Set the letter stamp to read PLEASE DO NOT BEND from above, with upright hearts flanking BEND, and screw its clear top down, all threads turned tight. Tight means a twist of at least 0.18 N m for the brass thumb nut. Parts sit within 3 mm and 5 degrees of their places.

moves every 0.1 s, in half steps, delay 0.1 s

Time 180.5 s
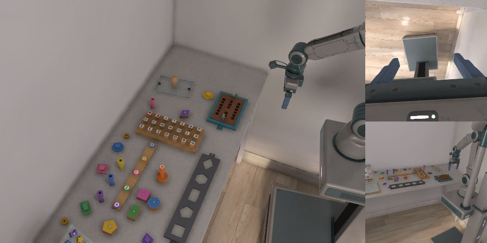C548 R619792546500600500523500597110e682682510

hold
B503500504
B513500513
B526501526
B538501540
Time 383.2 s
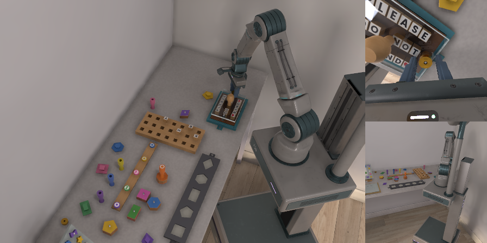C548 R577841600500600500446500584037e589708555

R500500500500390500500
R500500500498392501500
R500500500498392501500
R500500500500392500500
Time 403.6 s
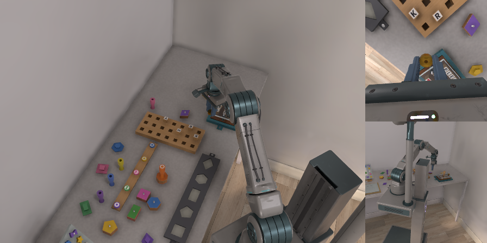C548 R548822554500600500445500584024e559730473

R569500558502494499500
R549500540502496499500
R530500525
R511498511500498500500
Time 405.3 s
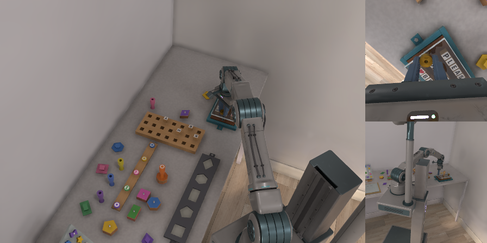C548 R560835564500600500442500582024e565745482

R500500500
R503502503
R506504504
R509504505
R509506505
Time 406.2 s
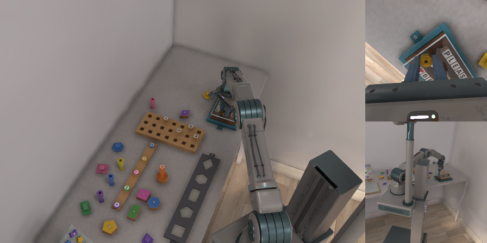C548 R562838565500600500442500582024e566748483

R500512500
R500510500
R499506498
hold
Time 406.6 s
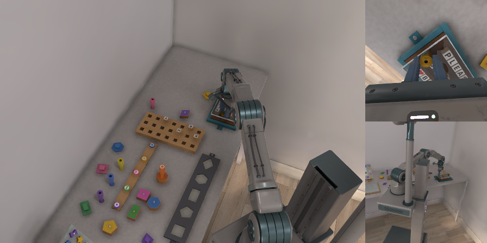C548 R562840565500600500442500582024e567749483

hold
R499504498500516500500
R499504498500536500500e483504501
R499504498500566500500
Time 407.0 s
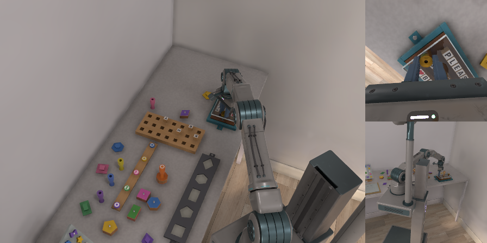C548 R562840565500600500449500586024e565749483

R499504498500594500500
R499504498500608500500
R498504501500612500500
R498504501500612500500
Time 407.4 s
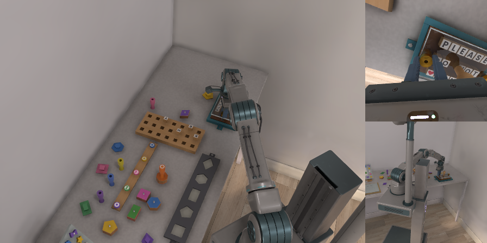C548 R562840565500600500523500597024e561750483

R498504501500612500500
R498504501500612500500
R498504501500612500500
R498504501500612500500
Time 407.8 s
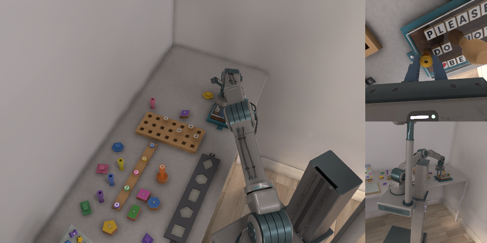C548 R562840565499600500586501551024e558752482

R498504501502612499500
R498504501501612497500
R500504500499612498500
R500504500500612500500
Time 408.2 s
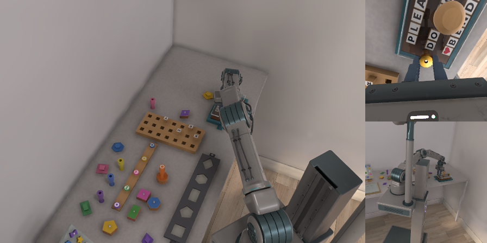C548 R562840565500600500599500483024e555753482

R500504500502612499500
R500504500499612498500
R500504500500612500500
R500504500500612500500
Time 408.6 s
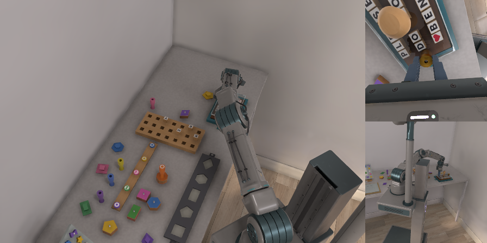C548 R562840565499600500556500417024e552755482

R500504500499612498500
R500504500499612498500
R500504500499612498500e483518496
R499504498501612497500
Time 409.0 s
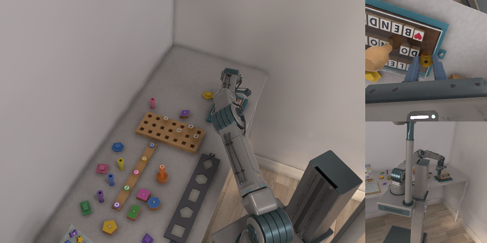C548 R562840565499600500470500405024e549758481

R499502498501612497500
R500502500500612500500
R500502500500604500500
R500502500499568498500
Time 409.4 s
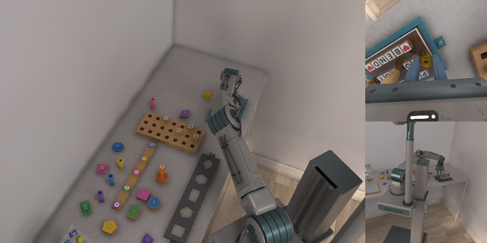C548 R562840565500600500411500454024e547760481

R500502500500528500500
hold
hold
R500502500500500500512
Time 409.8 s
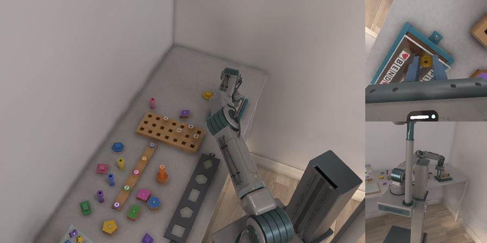C548 R562840565499600500406499465024e547760481

hold
hold
hold
R499500498500496500500
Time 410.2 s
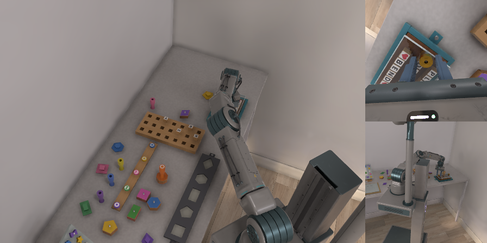C548 R562840565500600500406499465036e547760481

R499498498500484500500
R500498500500466500500
R500498500500434500500
R500498500500406500500
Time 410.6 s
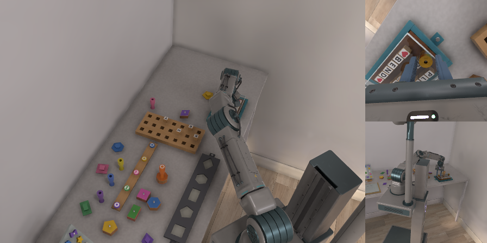C548 R562840565500600500419500442036e547759481

R500498500500394500500e504492498
R502498499500392500500
R500500500500390500500
R500500500498390501500
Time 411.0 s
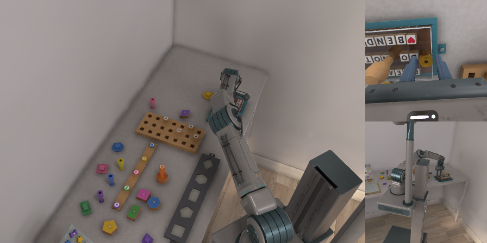C548 R562840565500600500483500401036e549757481

R500500500498390501500
R500500500500390500500
R502500499500390500500
R501500497498390501500
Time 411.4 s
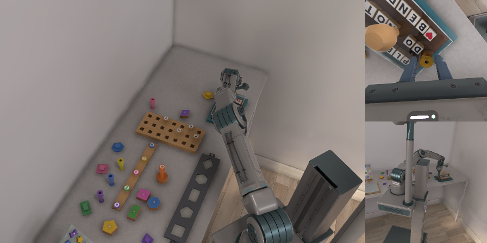C548 R562840565500600500559500420036e552755482

R500498500498390501500
R500498500500390500500
R500500500500390500500e509494501
R500500500498390501500
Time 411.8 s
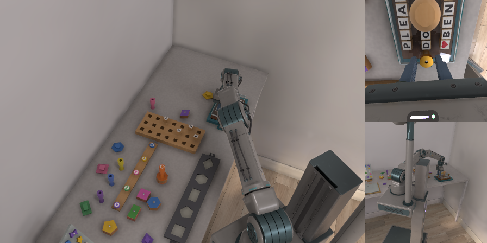C548 R562840565500600500600500497036e555753482

R500500500498390501500
R500500500500390500500
R500500500500390500500
R502500499500390500500
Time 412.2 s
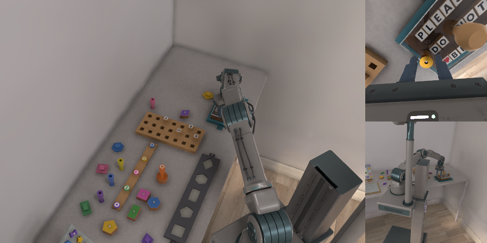C548 R562840565500600500578500562036e558751482

R502500499498390501500
R500498500498390501500
R498500501500390500500
R500500500501390502500
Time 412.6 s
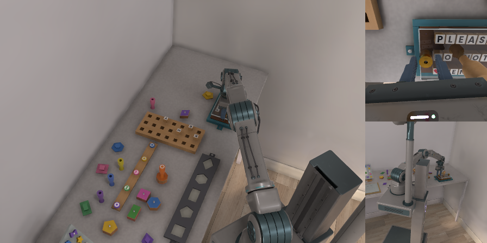C548 R562840565500600500499500600036e562750483

R499500498500390500500
R502500499500390500500
R500500500498390501500
R500500500498390501500
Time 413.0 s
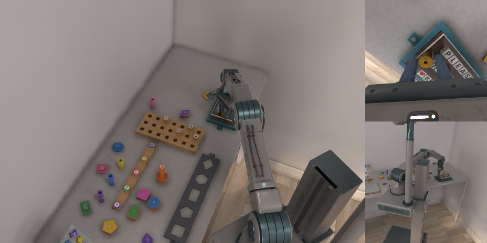C548 R562840565500600500427500569036e567750483

R500500500500390500500
R500500500500398500500
R500498500500436500500
R500500500500476500500
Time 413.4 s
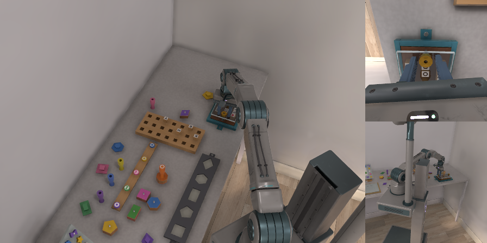C548 R562840565500600500402500518036e570749483

hold
hold
R502500499500500500464
hold
